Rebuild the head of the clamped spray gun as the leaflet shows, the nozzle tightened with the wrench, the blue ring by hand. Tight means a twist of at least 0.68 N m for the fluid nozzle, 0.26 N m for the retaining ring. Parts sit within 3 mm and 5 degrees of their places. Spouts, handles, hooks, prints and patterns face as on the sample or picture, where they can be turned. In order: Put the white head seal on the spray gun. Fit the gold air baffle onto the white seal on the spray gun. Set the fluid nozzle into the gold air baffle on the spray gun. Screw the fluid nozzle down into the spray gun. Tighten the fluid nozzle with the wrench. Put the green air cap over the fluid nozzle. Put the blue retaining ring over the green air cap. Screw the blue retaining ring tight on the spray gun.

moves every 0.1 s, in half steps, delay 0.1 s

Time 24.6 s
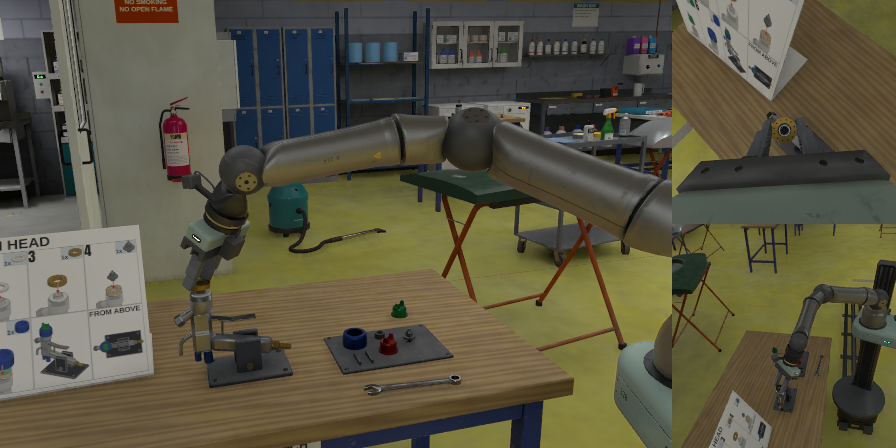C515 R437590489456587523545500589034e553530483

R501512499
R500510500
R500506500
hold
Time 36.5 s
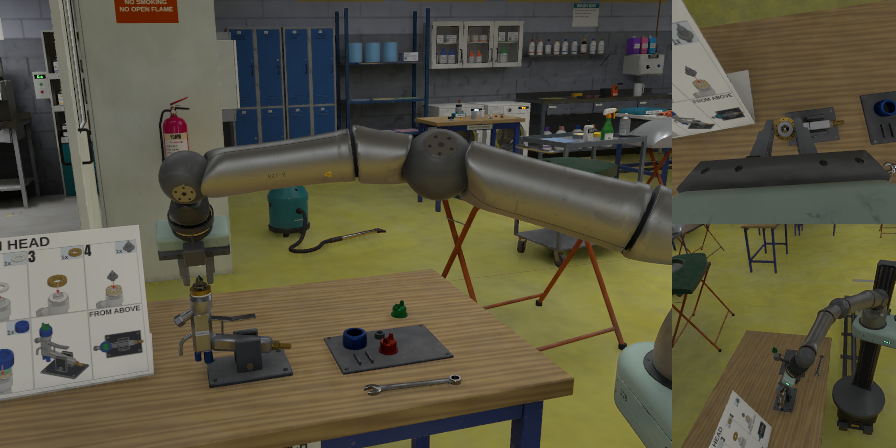C515 R438589489488586549597500525028e536534458

R497500497497428500500
R497500497499424501500
R497498497500422500500e551490569
R496500496500422500500
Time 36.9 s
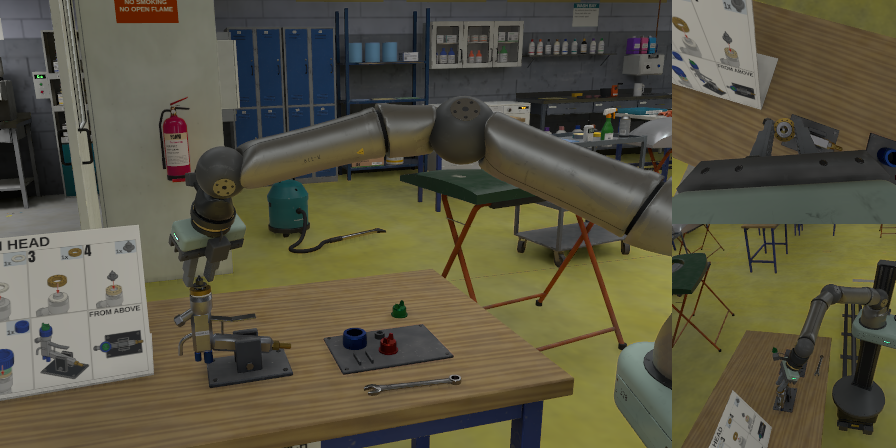C515 R438589490468586539577500563028e548525472

R497500497497422500500
R498498496497422500500
R498500496500422500500
R498502496500424500500
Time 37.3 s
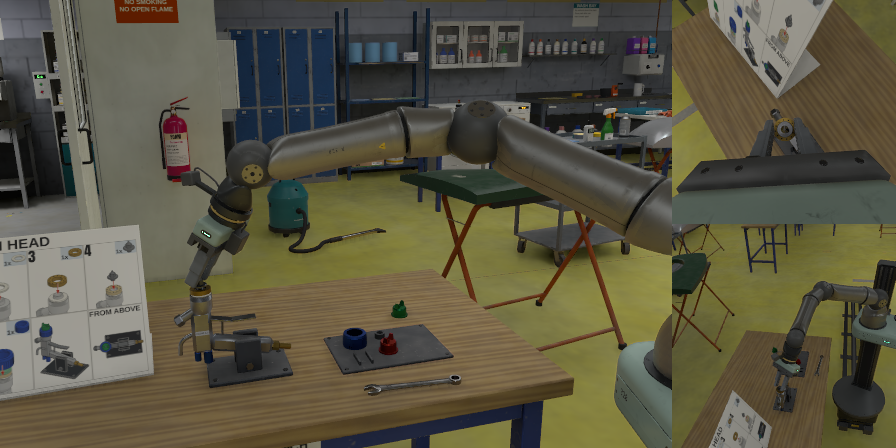C515 R437589488451587510520500598028e556529486

R498502496500422500500
R500502497500422500500
R501500496500426500500
R501502496500442500500
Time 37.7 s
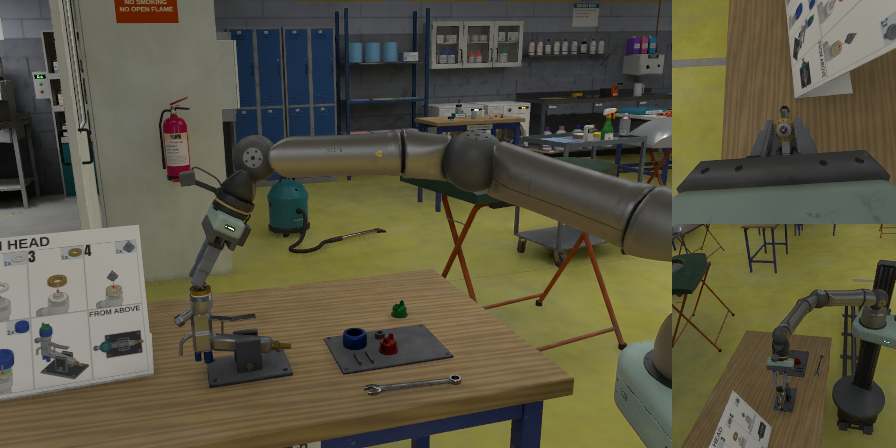C515 R437589488453587485469500595028e554542489

R501502496500460500482
R501500499500480500500
hold
hold
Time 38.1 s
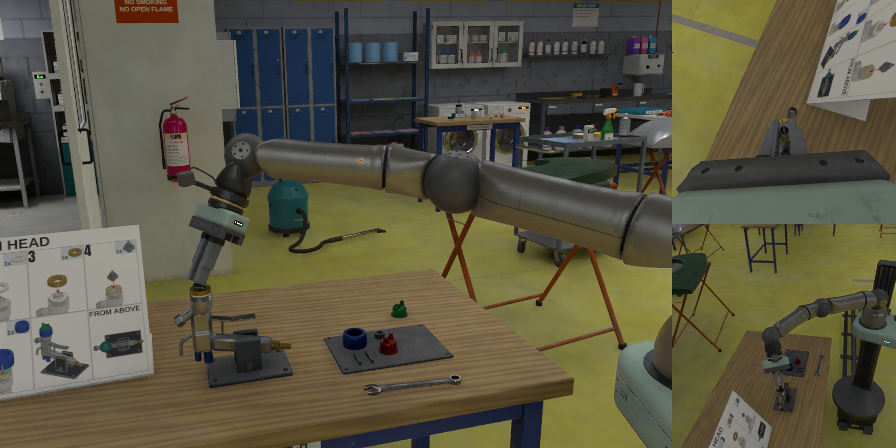C515 R438589487462587467436500576012e546547481

R499500501501504501500
R499500501500518500500
R497500503500536500500
R497500503500552500500
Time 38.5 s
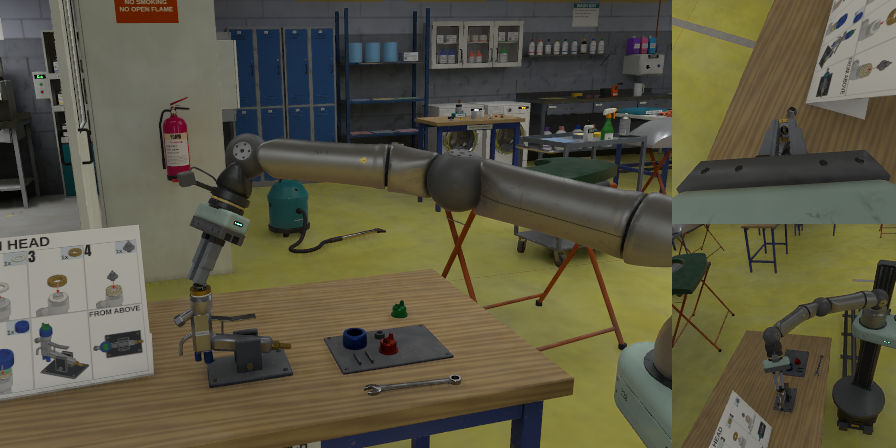C515 R438589487460587470440500580012e548546484

R499500504500564500500
R499500504500568500500
R499500504500568500500
R499500504500568500500
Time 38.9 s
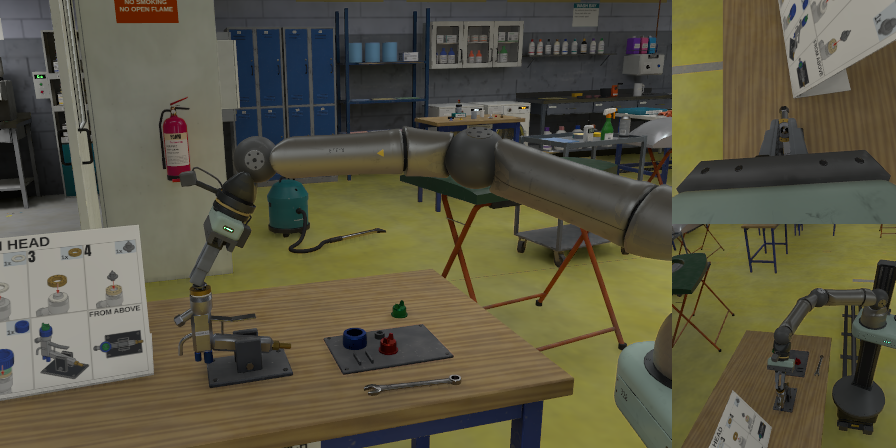C515 R437589488451586491481500598012e556537490

R499500504499570499500e488458468
R502500504499570499500
R502500504500568500500
R502500504499570499500
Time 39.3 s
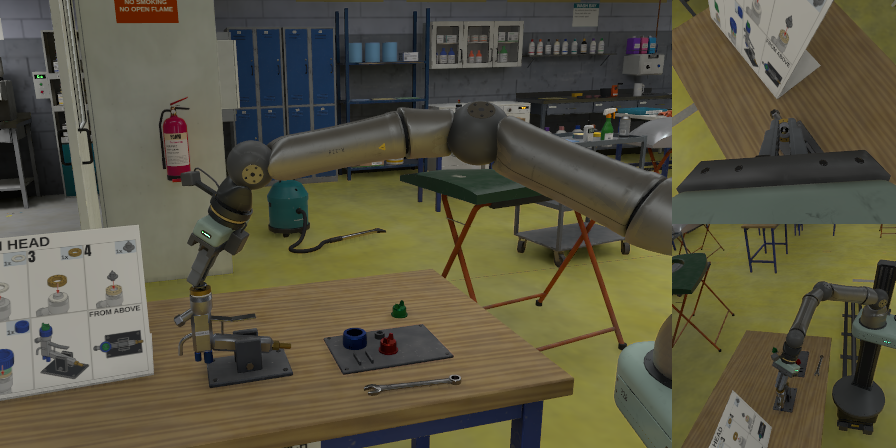C515 R437589489453586517533500594012e555527483

R503500503499570499500
R503500503500570500500
R503500503500568500500
R503502503500568500500
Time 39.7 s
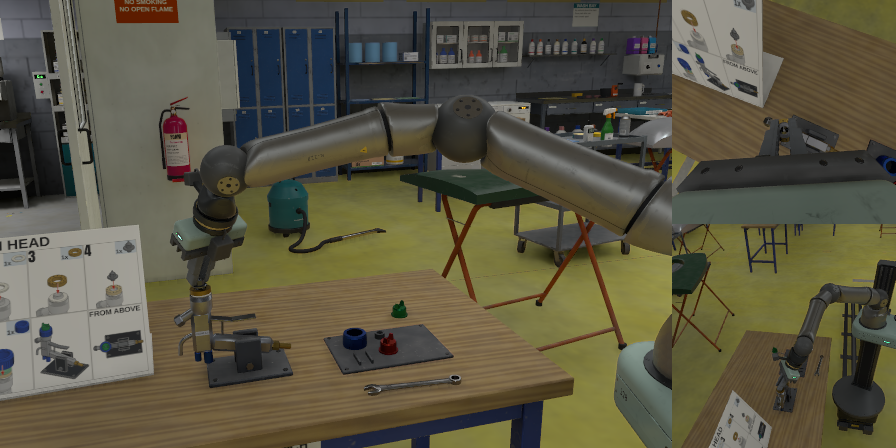C515 R438589490468586539577500564012e546525471

R501502501500566500500
R503502500499552501500
R501502499499534501500
R500502500500516500500
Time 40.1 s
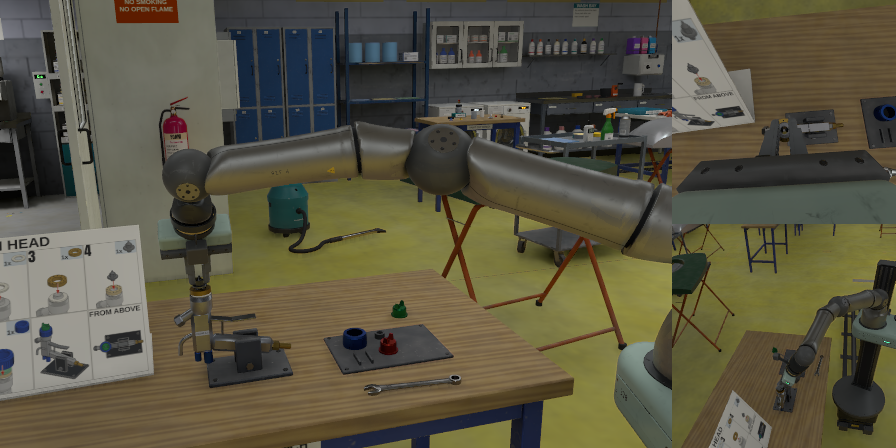C515 R439589490489586549598500522012e536535457

hold
R499502499499500501500
hold
hold
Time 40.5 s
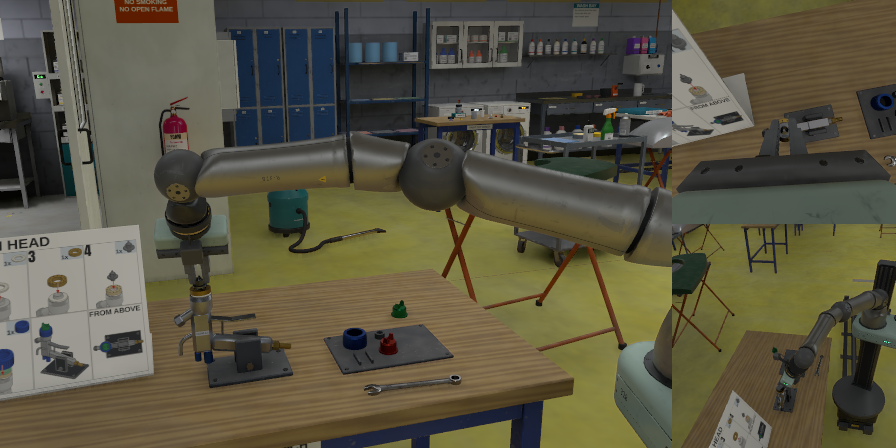C515 R439589490493586550599500515012e533538453

R499502499500500500516
hold
R500500500
hold
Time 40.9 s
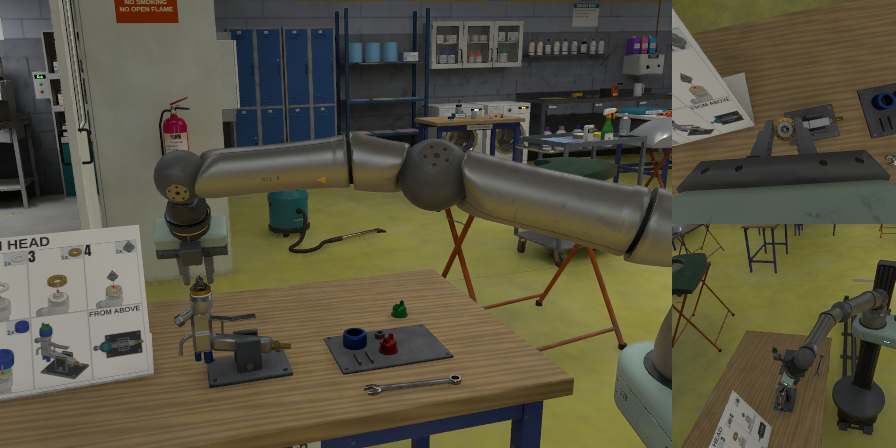C515 R439589490492586550599500515028e533539453

R500500500500496500500
R497500500500480500500
R499498501500460500500
R499498501499442499500
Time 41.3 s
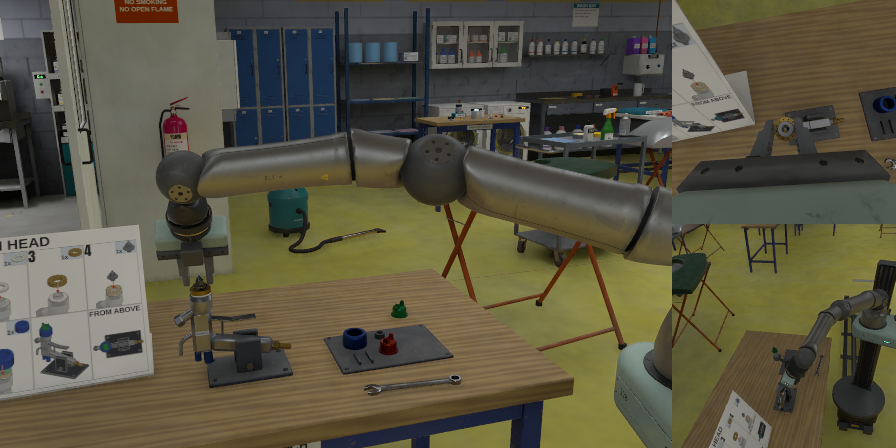C515 R438589490489586549598500521028e535536456

R497500497499430499500
R496500496499424501500
R497500497499422501500
R497500497499422501500
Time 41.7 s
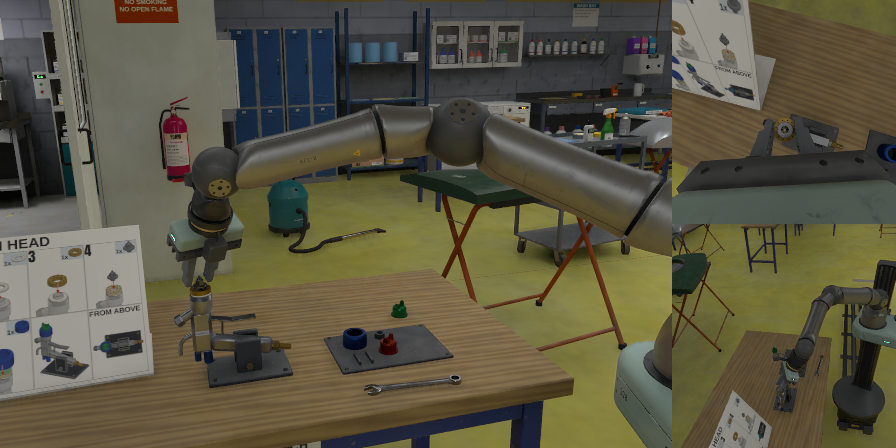C515 R438589489467587538575500566028e546525471

R496500496499422499500e542524564
R497500497499422499500
R498502496499422501500
R498500496499422501500
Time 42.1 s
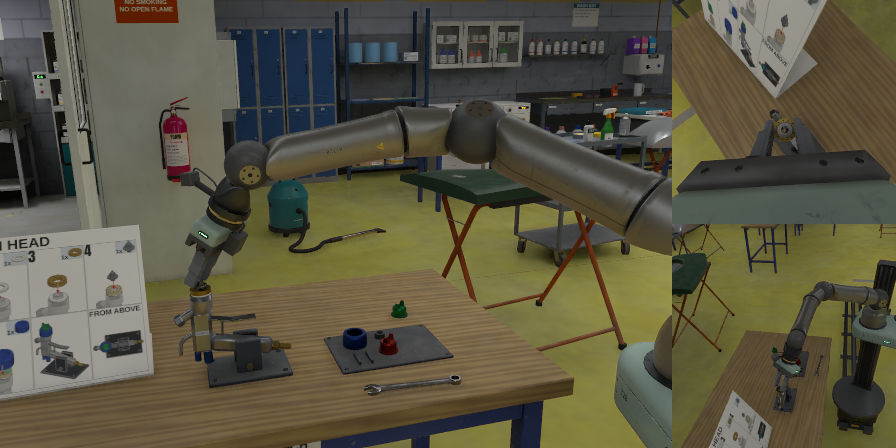C515 R437589488452587512524500597028e555529484

R500500497500422500500
R501502496500422500500
R501500496500426500500
R501502496500442500500
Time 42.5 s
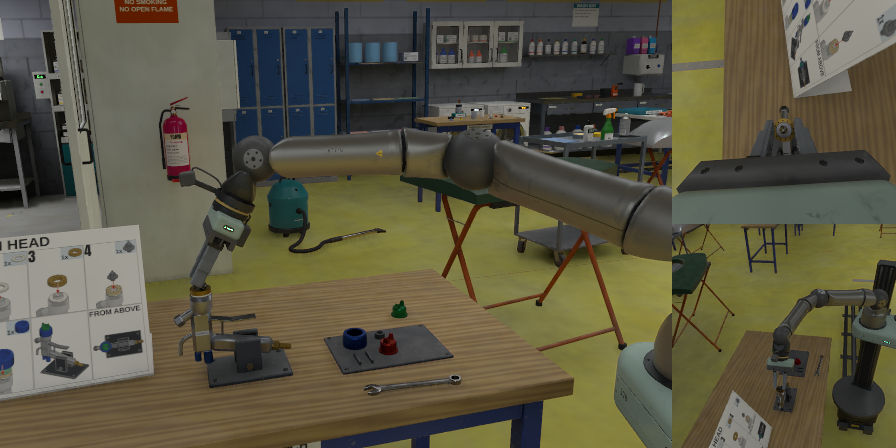C515 R437589488453587483466500594028e555541489

R501502496500460500482
R501500499501480501500
hold
hold
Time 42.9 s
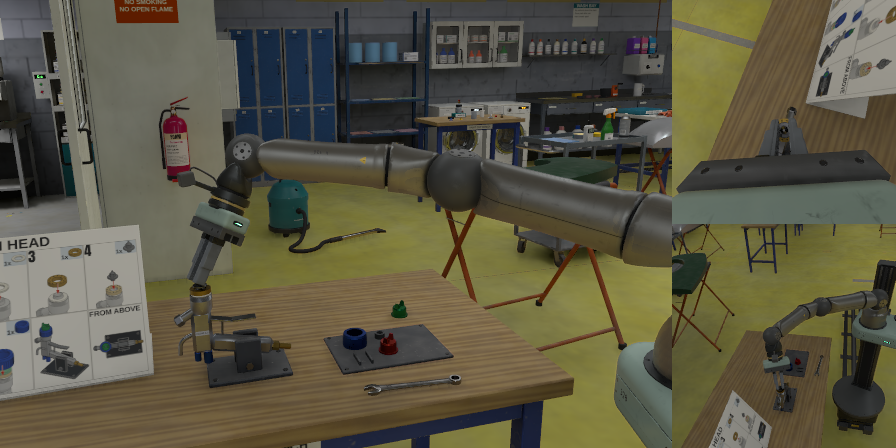C515 R438589487461587469438500578012e548547483

R499500501500504500500
R499500501500518500500
R497502503500534500500
R499502504500552500500
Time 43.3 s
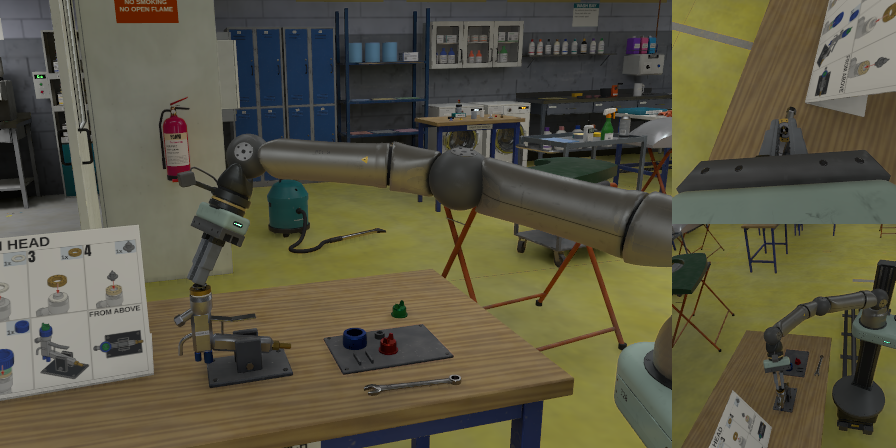C515 R437589487459587471442500582012e550546485

R499502504501564499500
R499502504500566500500
R499502504500568500500
R499502504499568499500
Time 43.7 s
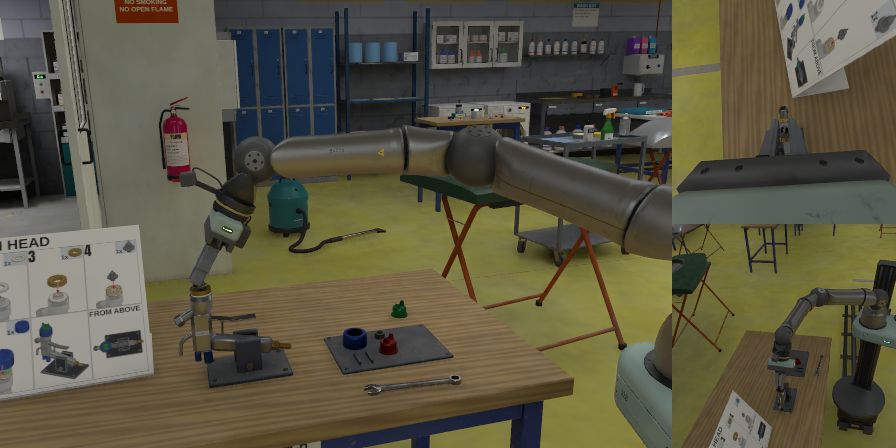C515 R437589488450586492484500599012e557537490

R502502504499568499500
R502502504499568499500
R502502504499568499500
R502502504499568499500
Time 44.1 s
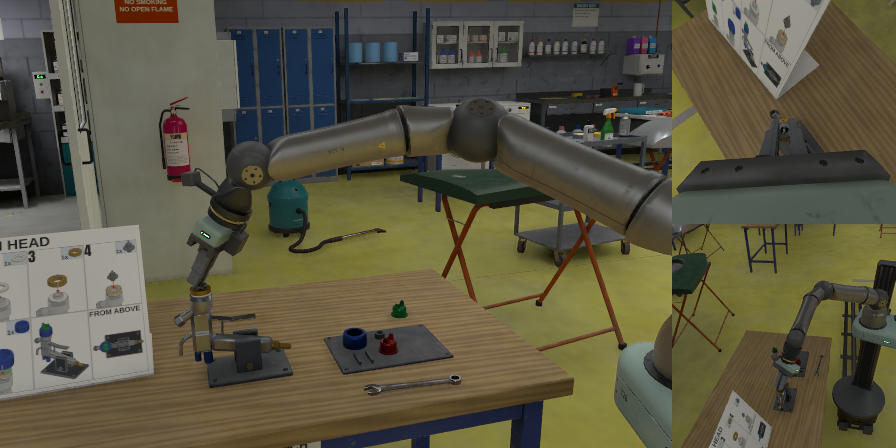C515 R437589489453586518535500594012e554526482

R503502503500568500500e460500449
R503502503500568500500
R503502503499568499500
R503502503499568499500
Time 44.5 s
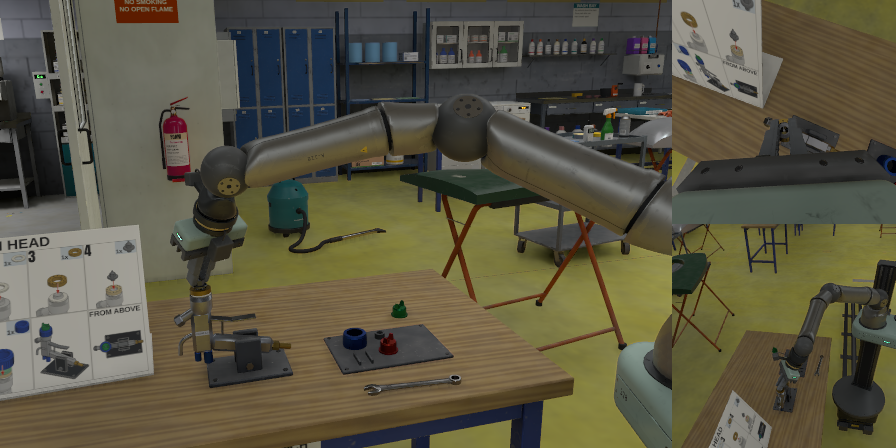C515 R438589490465586537573500568012e546525470

R501502501500564500500
R503502500500550500500
R501502499499534501516
R500502500499518501500
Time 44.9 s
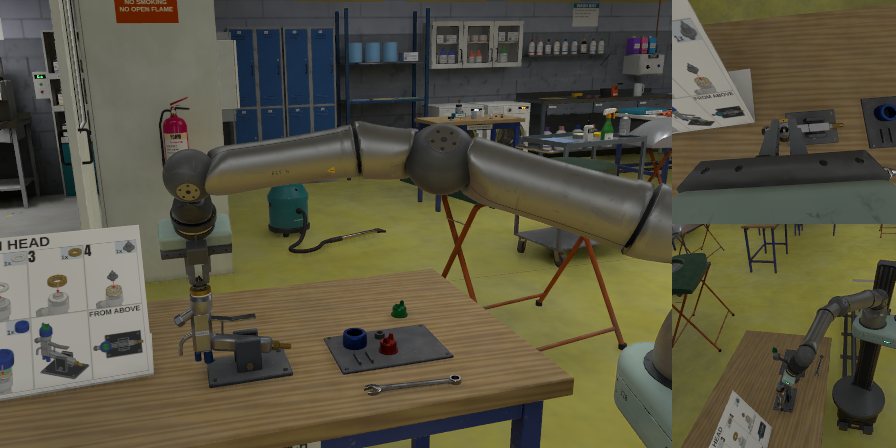C515 R439589490489586549597500522012e535535456

hold
hold
R499500499500496500500
R499500499500480500500
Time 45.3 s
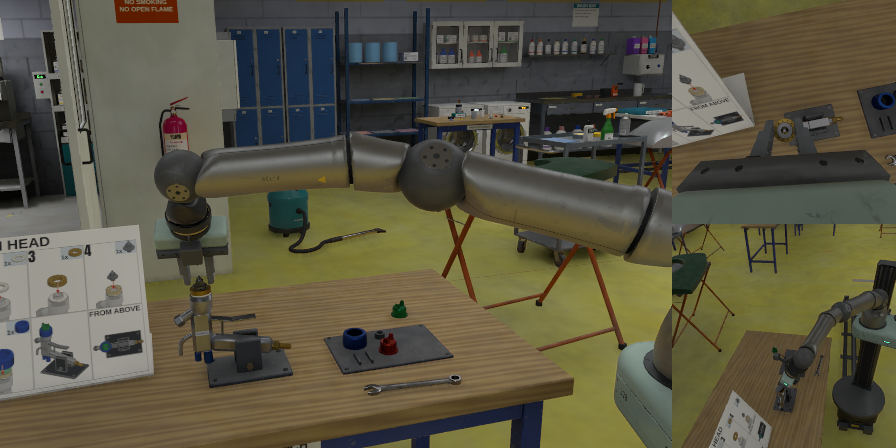C515 R439589490493587549599500514028e533539453

R499500499500460500500
R499498501500440500500
R496500499500428500500
R496500496499424499500
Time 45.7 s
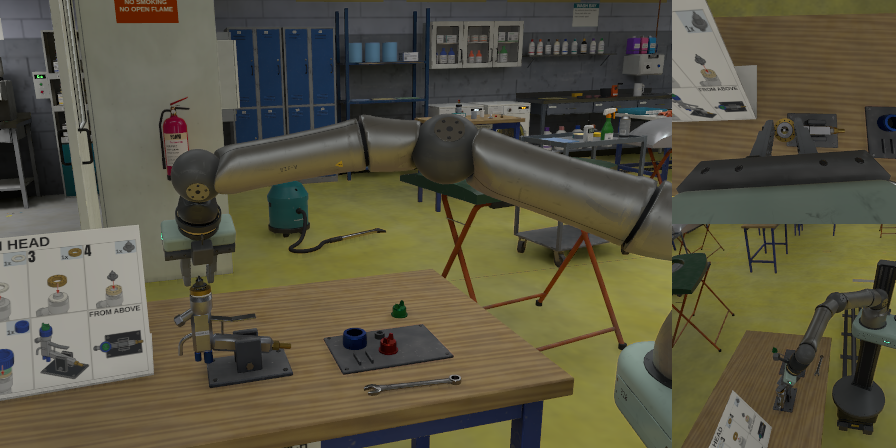C515 R438589490479586546591500542028e540529463

R497500495497422500500
R496500496499422501500
R497500497499422501500
R498500496499422499500
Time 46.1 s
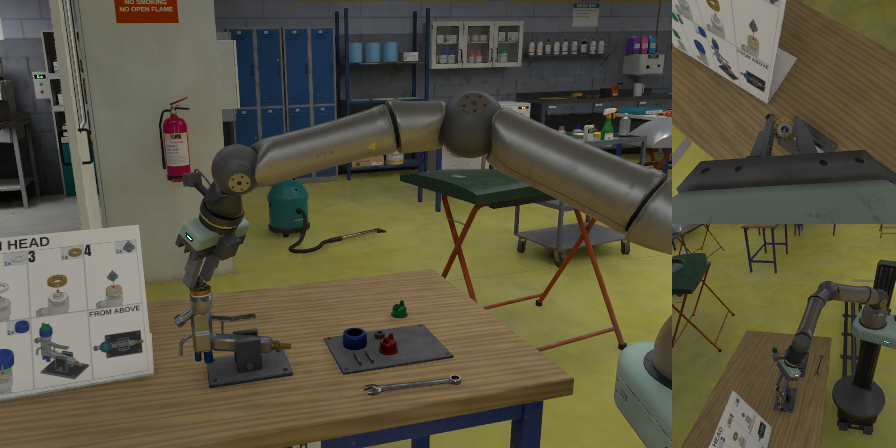C515 R437589489457586526552500586028e552524478

R500500497500422500500
R498500496499422501500
R498500496500422500500
R500502497500422500500
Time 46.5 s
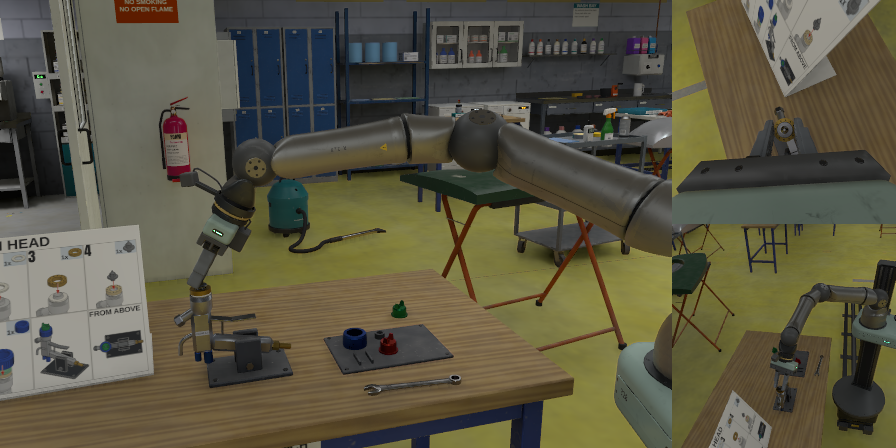C515 R437589488450587497495500600028e557533488

R501502496500426500500
R503502497500442500500
R501500496500462500482
R501500499500480500500
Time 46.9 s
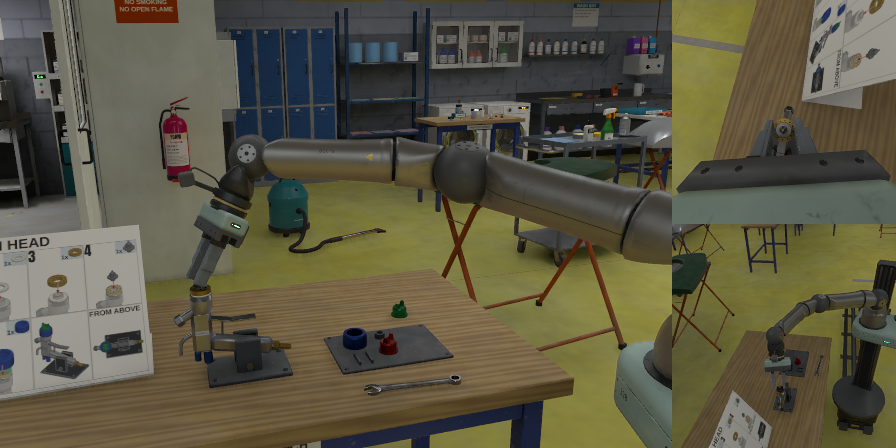C515 R437589487458587472445500583028e550545485

hold
hold
R499502501500504500500
R499502501500518500500
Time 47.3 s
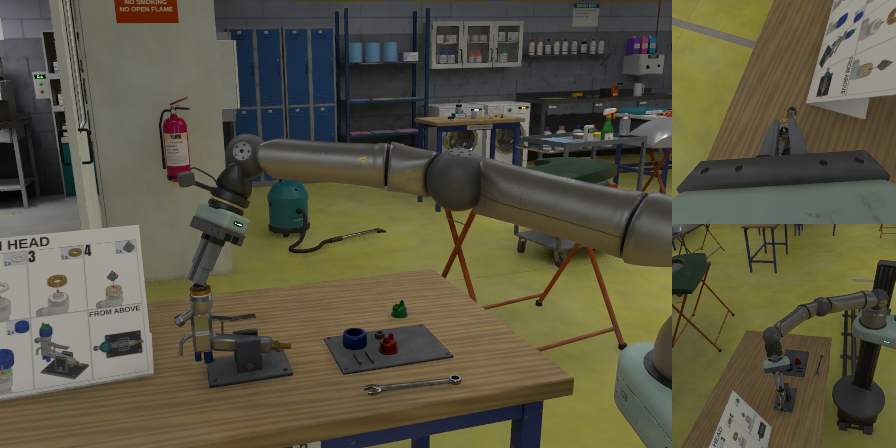C515 R438589487461587468437500578012e548546483

R497502503500536500500
R499502504500552500500
R499502504501562499500
R499502504501566499500
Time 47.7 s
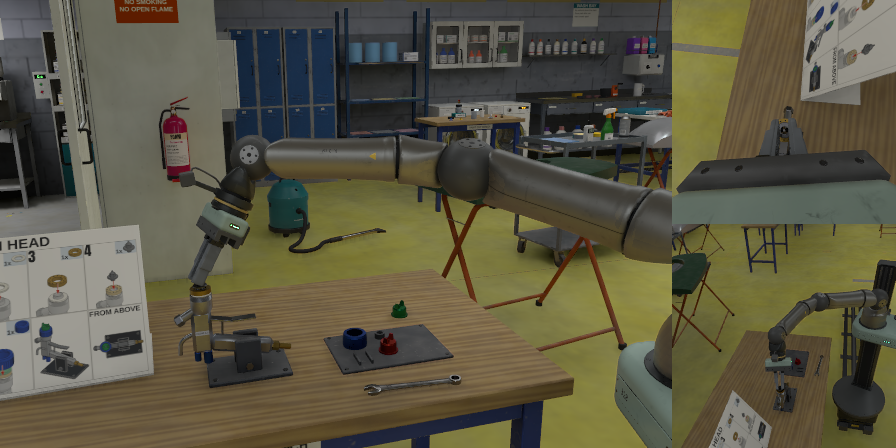C515 R437589487454586479459500591012e554542488

R499502504500568500500e514452494
R500502506500568500500
R502502504499568499500
R502502504499568499500
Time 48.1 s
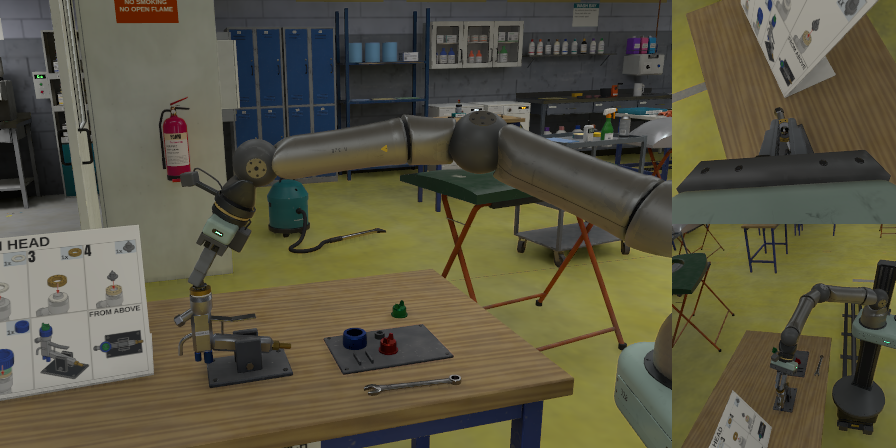C515 R437589488450586502503500600012e557531487

R502502504499568499500
R502502504499568499500
R503502503500568500500
R503502503500568500500
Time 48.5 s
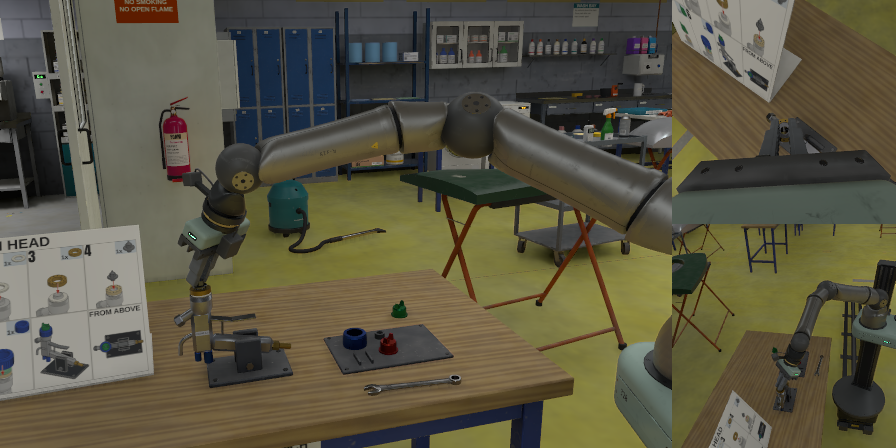C515 R437589489457587526552500585012e551524476

R503502503499568499500
R503502503499568499500
R501502501500566500500
R503502500500550500500
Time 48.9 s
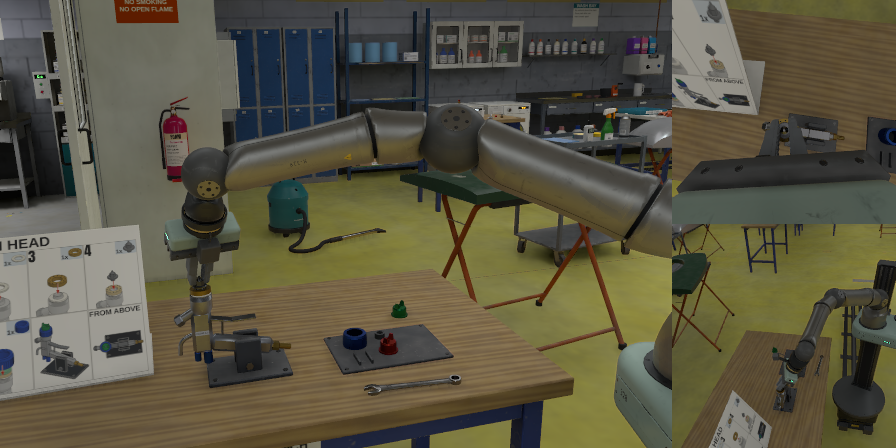C515 R438589490479587546591500541012e540529463

R501502499500532500500
R500502500499516501500
hold
hold
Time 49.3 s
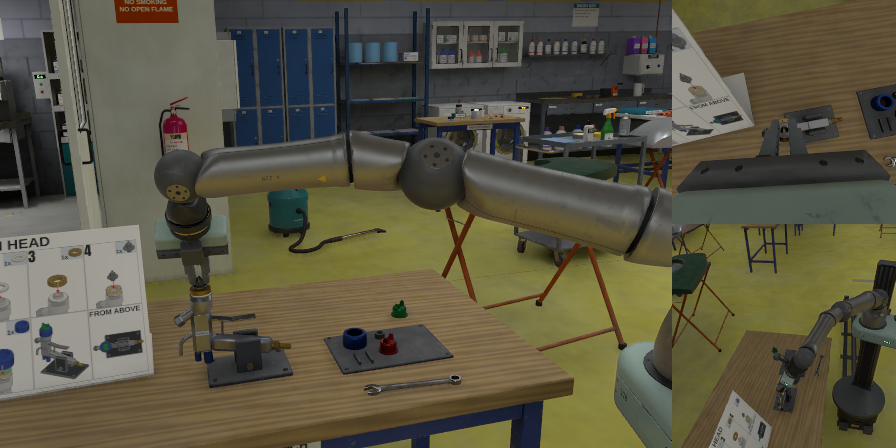C515 R439589490493586550599500515012e533538453

R499502499500500500516
hold
hold
hold
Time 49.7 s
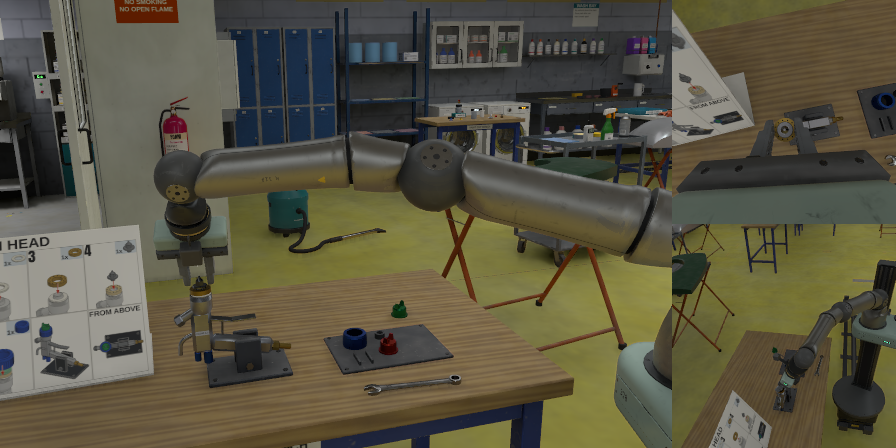C515 R439589490493587550599500515028e533539453

R500500500500496500500
R497500500500480500500
R497498500500460500500
R499498501500442500500
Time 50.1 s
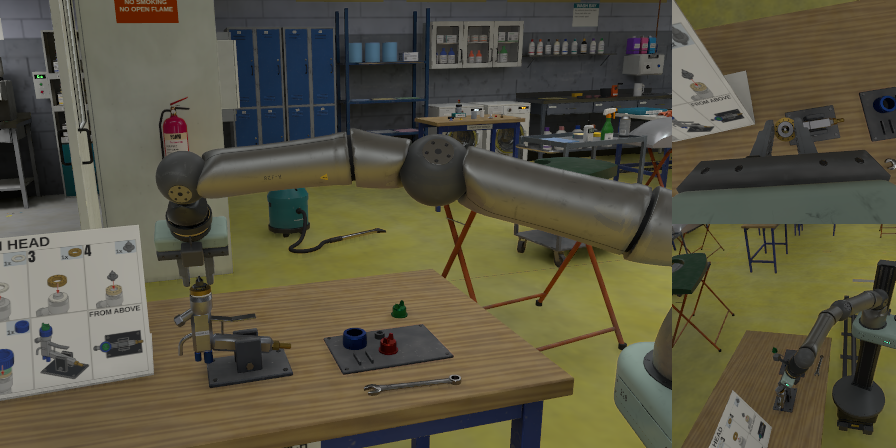C515 R438590490489586549598500521028e535536455

R497500497500428500500
R497500497497424500500
R497500497497422500500e553486573
R496500496500422500500
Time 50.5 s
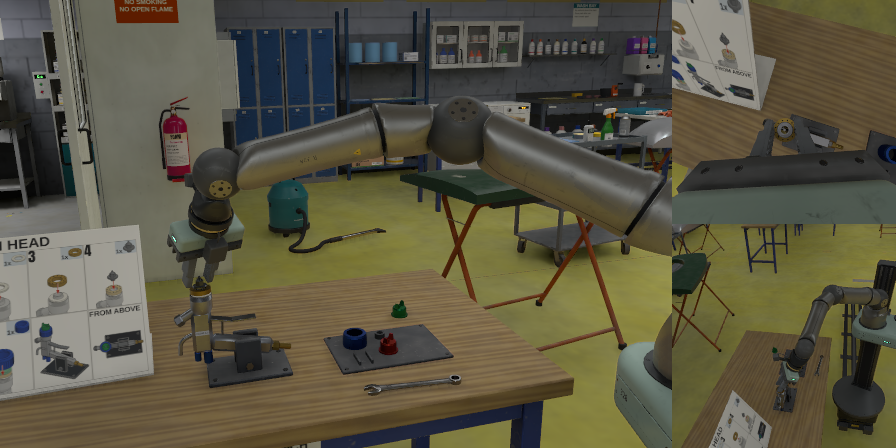C515 R438589489467587538575500566028e546524470

R497500495500422500500
R498500496497422500500
R499500499497424500500
R500502497500424500500
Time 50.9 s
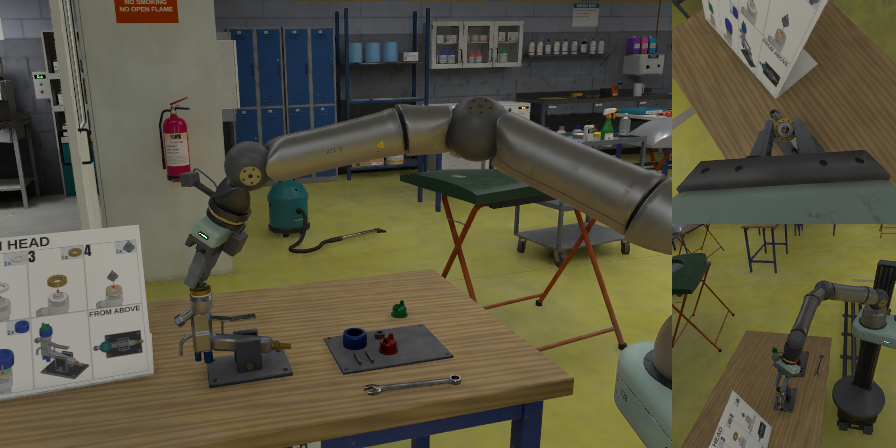C515 R437589488453587516531499595028e555528484

R500502494500422500500
R500500497499422501500
R501502496499424501500
R501502496500440500500
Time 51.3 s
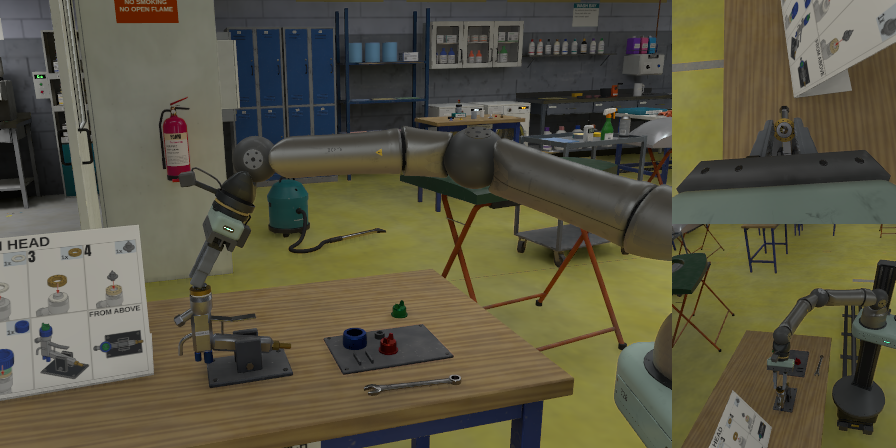C515 R437589488452587486473500596028e555540489

R501502496501462501482
R501500499501482501500
hold
hold
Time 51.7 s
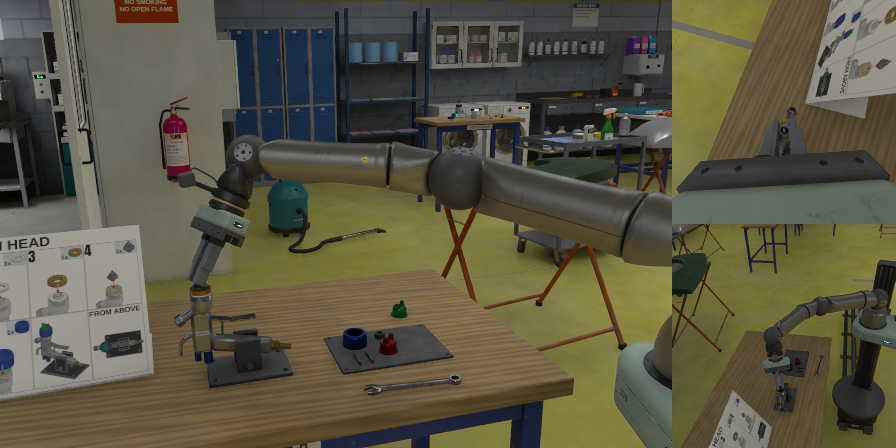C515 R437589487460586469438500578012e548546483

R500500503501502499500
R500502503501518499500
R500502503500536500500
R499500504500552500500
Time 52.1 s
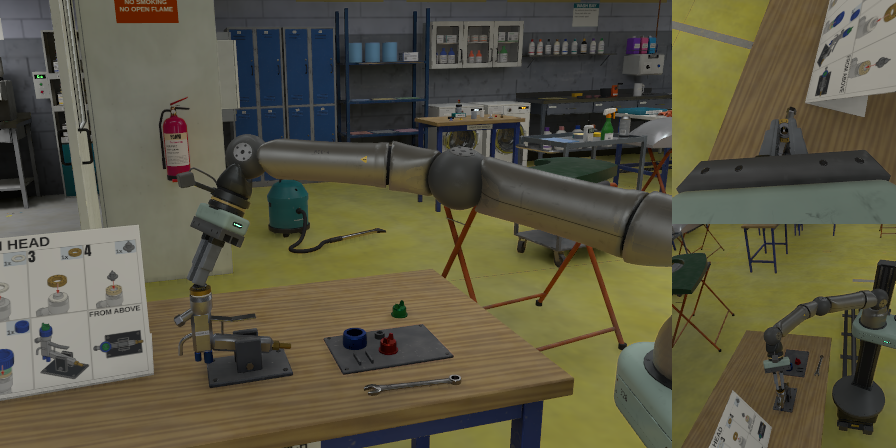C515 R437589487459587471442500582012e549545485

R499500504501562499500
R499502504500568500500
R500502506500568500500
R502502504499568499500
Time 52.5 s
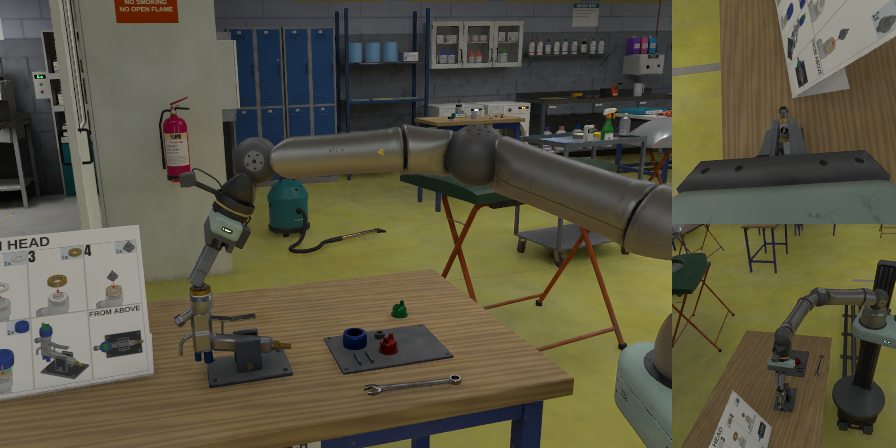C515 R437589488450586492484500599012e556536489

R502502504499568499500
R502502504500568500500
R503502503501568499500e472478454
R503502503499568499500
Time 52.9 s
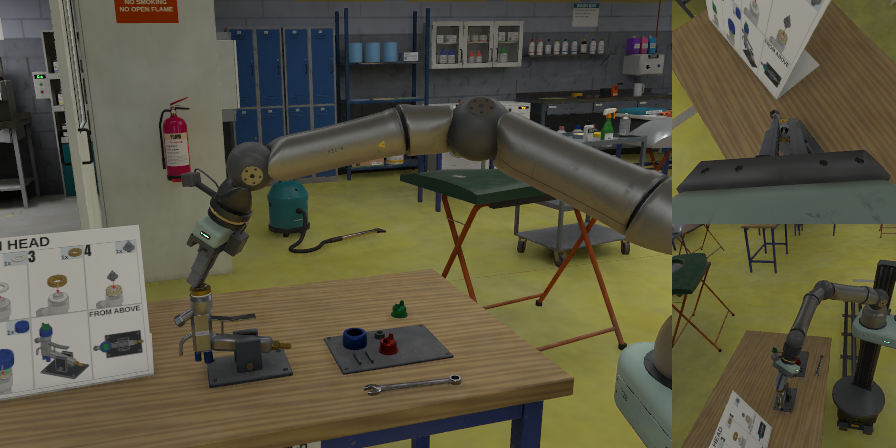C515 R437589489453586518535500594012e554525482

R503502503499568499500
R503502503499568499500
R504502501499568499500
R504502501500568500500
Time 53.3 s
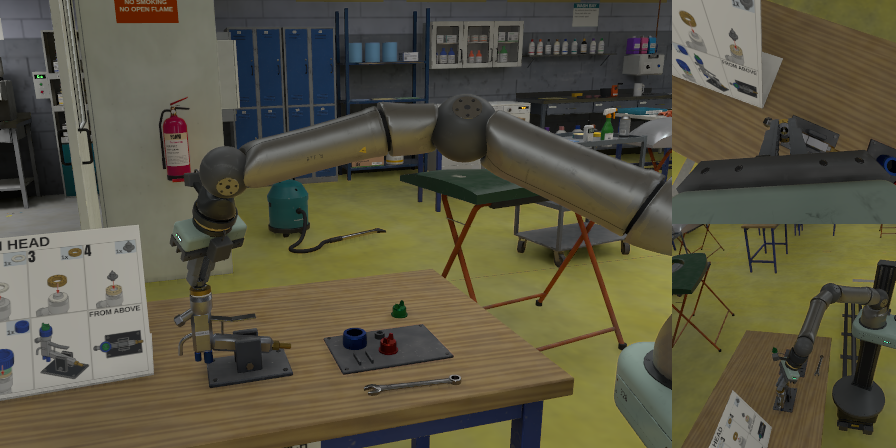C515 R438589490466586537573500568012e546525470

R503502500500564500500
R503502500500550500500
R501502499500532500516
R501502499499516501500
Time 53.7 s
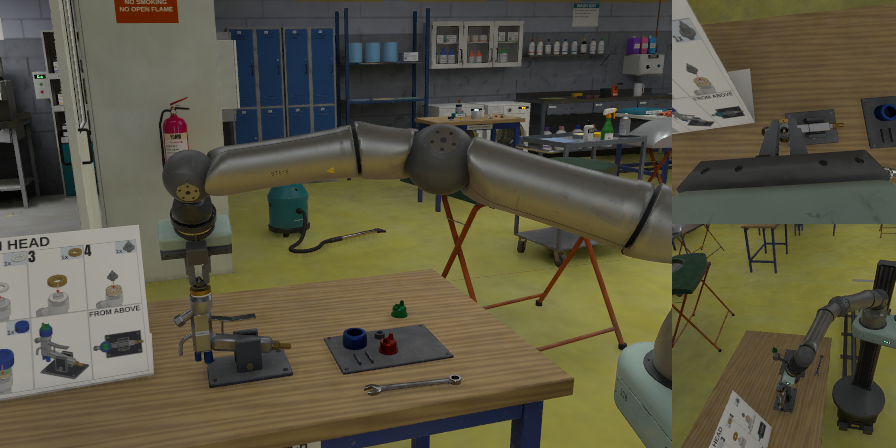C515 R439589490489586549598500522012e535535456

hold
hold
R499500499500496500500
R496500499500480500500
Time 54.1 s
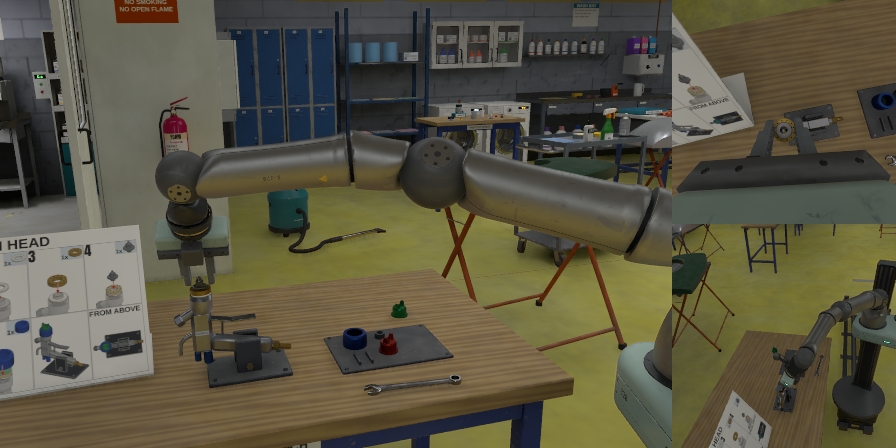C515 R439590490492587550599500515028e534538453

R497498500500460500500
R499498501500442500500
R497500497499428499500
R496502496499422499500
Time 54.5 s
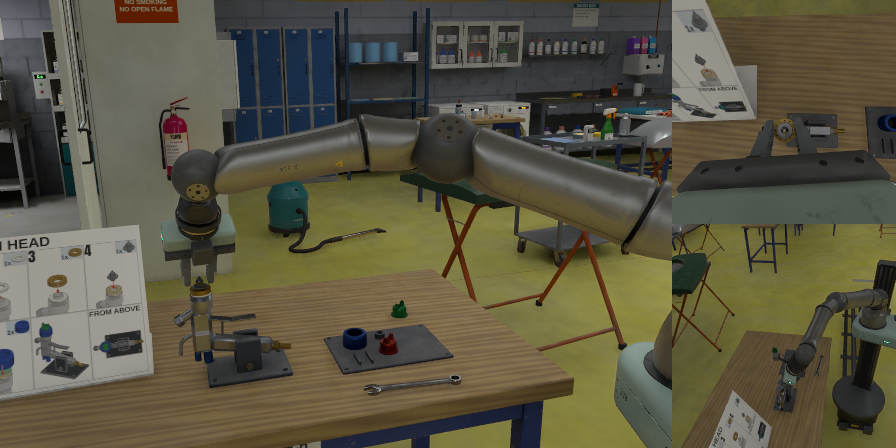C515 R438589490479586546591500542028e540529463

R496500496499422501500
R497498497499422501500
R498500496500422500500
R497502495500424500500
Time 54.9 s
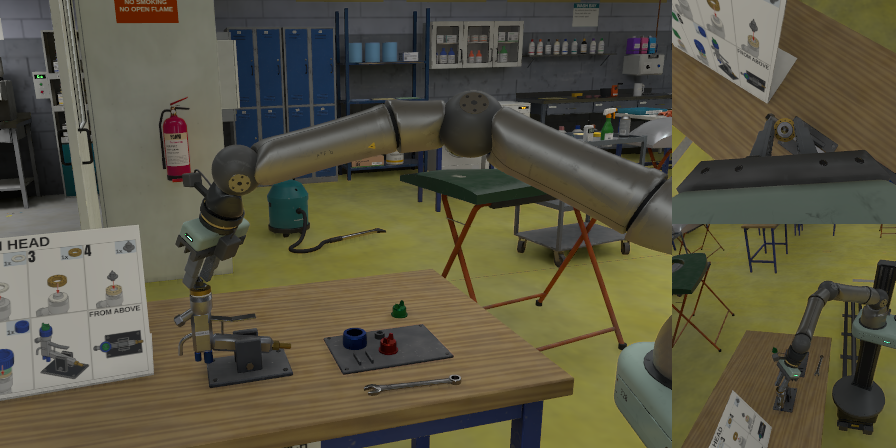C515 R437589489457587526551500586028e552524478

R498500496497424500500
R500500497497422500500
R500502497500422500500
R500502494500422500500
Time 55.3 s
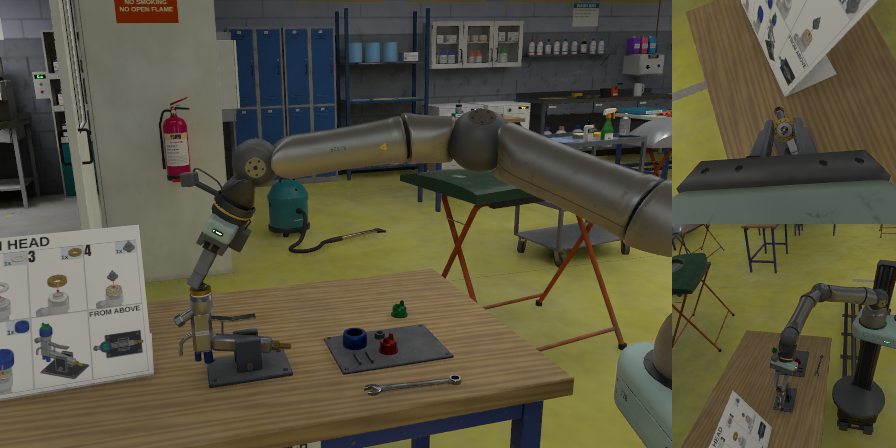C515 R437589488450587501502500600028e557533488

R501500496500424500500
R501502499501442501500
R501502496501462501482
R501500499500480500500
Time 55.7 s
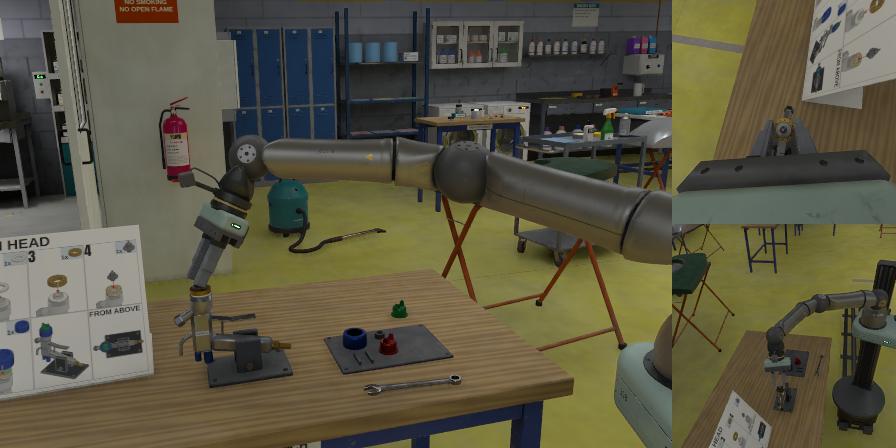C515 R437589487458587472445500583028e550545486

hold
hold
R499502501500504500500
R499502501500518500500
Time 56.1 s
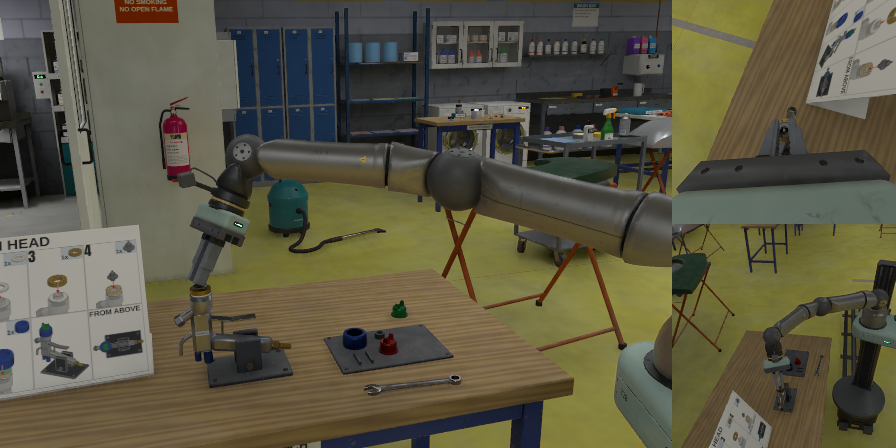C515 R438589487461586469438500578012e548546483

R497502503500536500500
R497502503500552500500
R499502504501562499500
R499502504501566499500
